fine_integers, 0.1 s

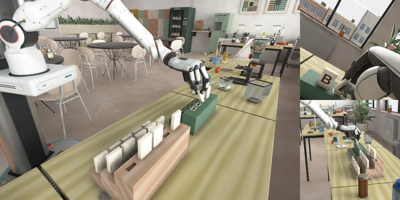R 892 138 144, 46 -11 -88, 80 -38 47, 6, tips 21 50 176, 34 77 178, 9 78 178, -14 61 79, -31 59 72. Base. Camera 838 -606 418, -22 88 -43, 97 26 2
89192,13785,14377,22985,14958,4795,626,2149,4981,17596,3354,7691,17802,855,7782,17750,-1422,6117,7940,-3114,5928,7201,0,0,0

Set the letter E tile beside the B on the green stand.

90184,13781,14124,23535,15635,3561,0,2457,7655,16565,3067,6476,17240,785,6754,17283,-1443,6157,7908,-3034,5881,7254,2,-2,0
